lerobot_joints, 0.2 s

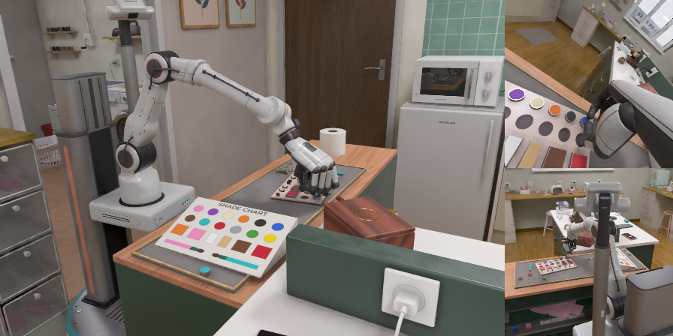R joints -2 21 94 -21 34 10, 748 22 27, 0 0 -100, 99 -14 0, 0, tips 25 52 154, 26 79 155, 9 60 98, -14 57 87, -31 58 78. Torso joints 329. Base. Camera 1099 -1121 535, -42 85 -33, 90 43 -4
{"j1.pos": -1.9, "j2.pos": 20.7, "j3.pos": 93.8, "j4.pos": -20.5, "j5.pos": 33.9, "j6.pos": 9.5, "grip.pos": 0, "thumb_x.pos": 24.6, "thumb_y.pos": 52.3, "thumb_z.pos": 153.8, "index_x.pos": 26.4, "index_y.pos": 79.4, "index_z.pos": 155.4, "middle_x.pos": 9.3, "middle_y.pos": 60.4, "middle_z.pos": 97.5, "ring_x.pos": -13.9, "ring_y.pos": 57.4, "ring_z.pos": 87.2, "little_x.pos": -30.7, "little_y.pos": 57.7, "little_z.pos": 78.5, "t1.pos": 329.1, "forward.pos": 0.0, "left.pos": 0.0, "turn_left.pos": 0.0}

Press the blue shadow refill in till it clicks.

{"j1.pos": -1.7, "j2.pos": 18.7, "j3.pos": 95.7, "j4.pos": -26.9, "j5.pos": 35.3, "j6.pos": 13.0, "grip.pos": 11, "thumb_x.pos": 24.5, "thumb_y.pos": 40.3, "thumb_z.pos": 156.0, "index_x.pos": 24.5, "index_y.pos": 92.1, "index_z.pos": 156.3, "middle_x.pos": 8.8, "middle_y.pos": 60.6, "middle_z.pos": 101.0, "ring_x.pos": -14.0, "ring_y.pos": 57.3, "ring_z.pos": 90.4, "little_x.pos": -29.8, "little_y.pos": 55.8, "little_z.pos": 82.8, "t1.pos": 329.4, "forward.pos": 0.0, "left.pos": 0.0, "turn_left.pos": 0.0}
